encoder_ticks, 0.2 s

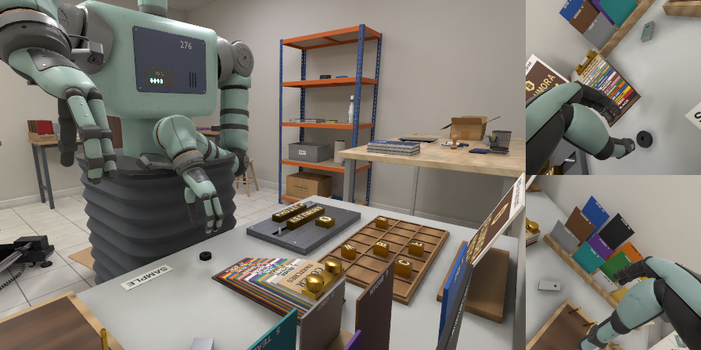R joints 22 94 -24 138 77 -74 84, 381 -315 249, 0 0 -100, 100 0 0, 81, tips 13 -10 103, 18 89 104, 3 90 105. L joints 10 -4 -66 112 14 -126 104, 257 -75 74, 0 0 -100, -100 0 0, 35, tips 13 -16 104, 20 -63 105, 5 -63 106. Torso joints 321. Base. Camera 713 -421 303, -64 74 -22, 76 65 0
2302,3113,1779,3620,2922,1203,3003,81,13,-10,103,18,89,104,3,90,105,2158,2003,1294,3317,2206,609,3228,35,13,-16,104,20,-63,105,5,-63,106,321,0,0,2048

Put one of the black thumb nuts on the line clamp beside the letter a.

2303,3112,1778,3620,2922,1202,3003,81,13,-10,103,18,89,104,3,90,105,2179,2022,1280,3305,2226,616,3261,35,13,-15,105,20,-63,105,5,-63,106,321,0,0,2048
